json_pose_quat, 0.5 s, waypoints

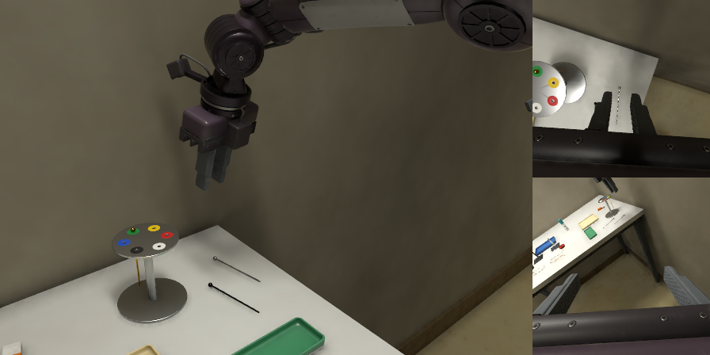R 417 -73 219, 22 89 -40, 88 -35 -32, 110. L 609 530 151, 25 8 -97, 31 -95 0, 24. Camera 0 838 460, 75 -51 -42, -56 -83 0
{"right": {"position": [0.417, -0.073, 0.219], "rotation": [0.411, -0.737, -0.393, -0.366], "gripper": 0.110}, "left": {"position": [0.609, 0.530, 0.151], "rotation": [0.019, -0.979, -0.154, -0.129], "gripper": 0.024}}

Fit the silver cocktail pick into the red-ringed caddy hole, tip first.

{"right": {"position": [0.417, -0.073, 0.171]}, "left": {"position": [0.608, 0.531, 0.102]}}
